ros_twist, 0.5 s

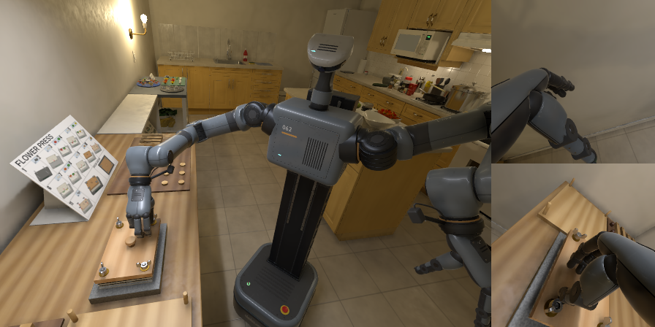R 570 -293 968, 0 0 -100, 74 67 0, 35, tips 20 21 123, 26 73 125, 6 73 125, -13 41 66. L 379 444 1115, -1 0 -100, -50 -87 1, 96, tips 17 13 122, 29 -106 123, 6 -107 125, -18 -107 121. Camera 839 223 1548, -72 -45 -53, -57 82 8

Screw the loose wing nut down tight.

right_twist: {linear: {x: -0.039, y: -0.047, z: 0.000}, angular: {x: 0.00, y: 0.00, z: 0.07}}
right_gripper: {position: 0.034}
right_thumb: {thumb_x: -0.004, thumb_y: -0.002, thumb_z: 0.000}
right_index: {index_x: 0.000, index_y: 0.000, index_z: 0.000}
right_middle: {middle_x: 0.000, middle_y: 0.000, middle_z: 0.000}
right_ring: {ring_x: 0.000, ring_y: 0.000, ring_z: 0.000}
left_twist: {linear: {x: 0.000, y: 0.000, z: 0.000}, angular: {x: 0.00, y: 0.00, z: 0.00}}
left_gripper: {position: 0.096}
left_thumb: {thumb_x: 0.000, thumb_y: 0.000, thumb_z: 0.000}
left_index: {index_x: 0.000, index_y: 0.000, index_z: 0.000}
left_middle: {middle_x: 0.000, middle_y: 0.000, middle_z: 0.000}
left_ring: {ring_x: 0.000, ring_y: 0.000, ring_z: 0.000}
